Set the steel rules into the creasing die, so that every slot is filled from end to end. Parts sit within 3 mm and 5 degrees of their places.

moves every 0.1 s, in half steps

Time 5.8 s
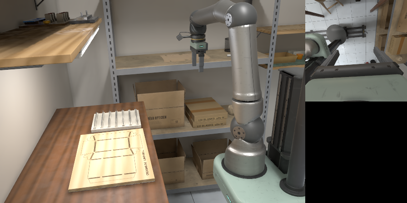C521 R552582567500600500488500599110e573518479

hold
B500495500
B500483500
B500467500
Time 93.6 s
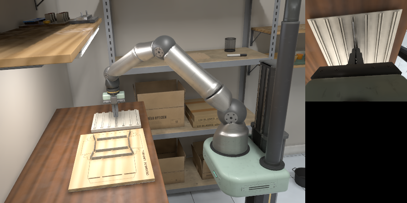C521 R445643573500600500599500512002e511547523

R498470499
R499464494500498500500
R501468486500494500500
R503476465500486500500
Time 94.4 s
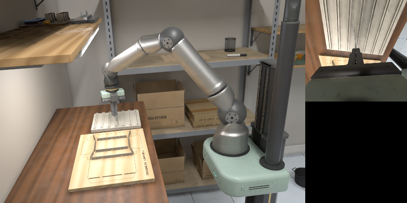C521 R447634554500600500593500536001e519537515

R508500384500458500500
R510500386500456500500
R509498383500456500500
R508498384500458500500
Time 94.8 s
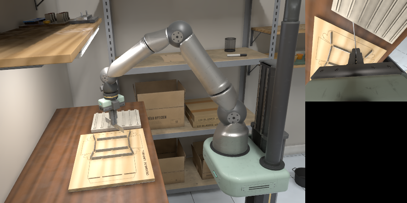C521 R449634528500600500576500565001e525531506

R509500387498458499500
R509500387498456499500
R508500384500456500500
R509500383500458500500
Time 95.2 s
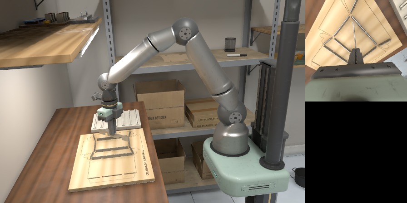C521 R452634503500600500550500587001e529529499

R510500386500458500500
R509498387500456500500
R508498384498456499500
R508500384498458499500
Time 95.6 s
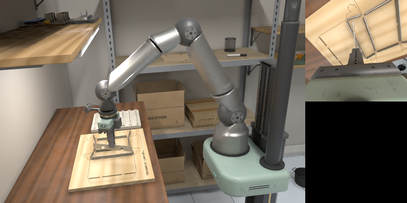C521 R454634477500600500519500598001e530528492

R509502387500458500500
R508508404500464500500
R505516426500472500500
R503522452499482502500
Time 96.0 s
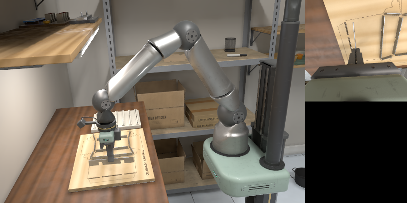C521 R456636456500600500491500600001e528531485

R503528472499490502500
R502522487498496499500
R501514496
R500510500500500500500
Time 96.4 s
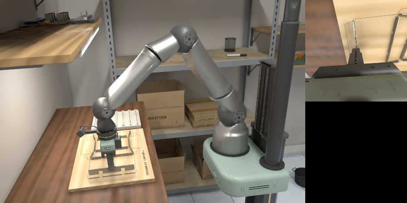C521 R457641452501600500486500599001e525533484

R500508500
R500506500
hold
R500502500
